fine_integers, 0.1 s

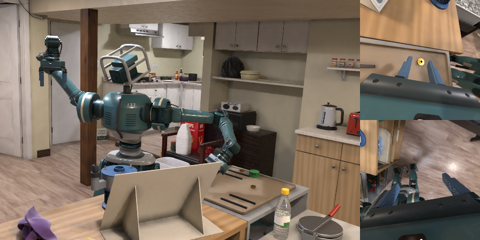R 297 -292 467, 0 0 -100, 0 -100 0, 110. L 309 496 74, 39 -58 -72, -66 -72 21, 40. Base. Camera 1947 684 652, -97 -19 -18, -20 98 5
29663,-29174,46726,31414,9,-5,11000,30862,49550,7382,24163,-8289,8346,3971,0,0,0

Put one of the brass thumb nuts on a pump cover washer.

29666,-29201,46710,31419,5,0,11000,30786,48337,7314,22763,-10550,10020,4029,1,-1,0
